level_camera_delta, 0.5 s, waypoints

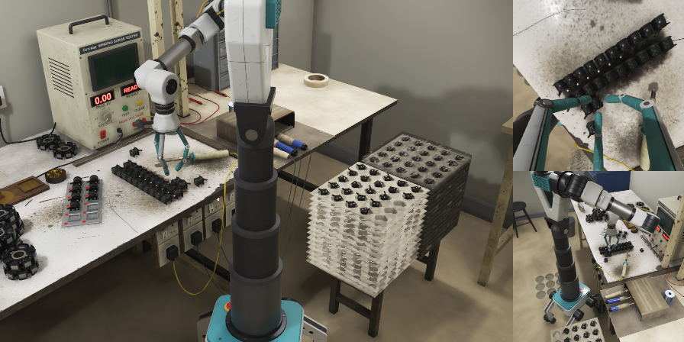R -279 960 1648, 0 100 0, 25 0 97, 31, tips 0 -22 199, 19 11 199, -19 11 199. Base. Camera 1785, 0 51 86, 100 0 0

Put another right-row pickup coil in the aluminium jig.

R503500502500497499501t500500500i500500500m500500500 B500500500
